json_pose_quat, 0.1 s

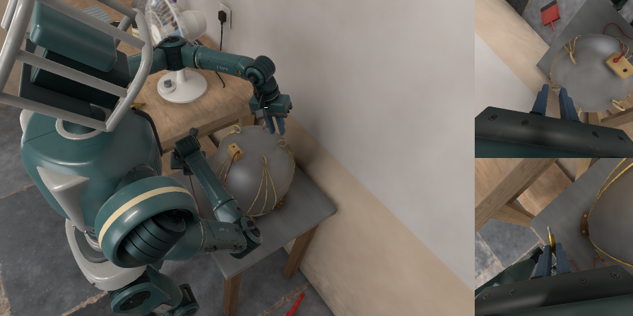R 287 124 180, 13 32 -94, 88 -48 -4, 10. L 517 -31 389, 22 -26 -94, -44 83 -33, 22. Base. Camera -4 -539 1118, 38 51 -77, 83 -56 4
{"right": {"position": [0.287, 0.124, 0.180], "rotation": [0.105, -0.848, -0.500, -0.139], "gripper": 0.010}, "left": {"position": [0.517, -0.031, 0.389], "rotation": [0.074, -0.243, 0.955, -0.156], "gripper": 0.022}, "base": [0.000, 0.000, 0.000]}

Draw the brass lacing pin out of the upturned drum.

{"right": {"position": [0.287, 0.112, 0.209], "rotation": [0.112, -0.883, -0.431, -0.149], "gripper": 0.000}, "left": {"position": [0.515, -0.036, 0.385], "rotation": [0.057, -0.197, 0.968, -0.147]}}
